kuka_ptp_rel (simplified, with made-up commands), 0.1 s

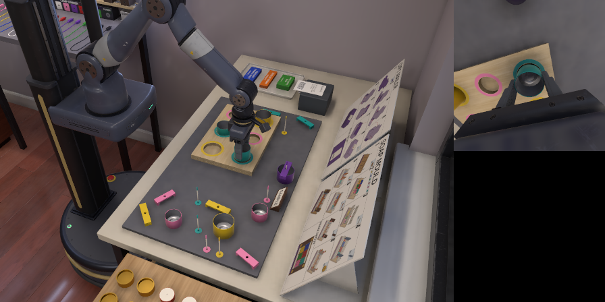R joints 0 53 77 0 49 0, 574 4 65, 1 0 -100, 0 -100 0, 53. Torso joints 510. Base. Camera 915 -949 971, -29 69 -67, 92 38 0

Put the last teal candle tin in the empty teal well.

PTP_REL {A1 -0.01, A2 0.28, A3 -0.12, A4 0.00, A5 -0.16, A6 0.01}
GRIP(49.9)
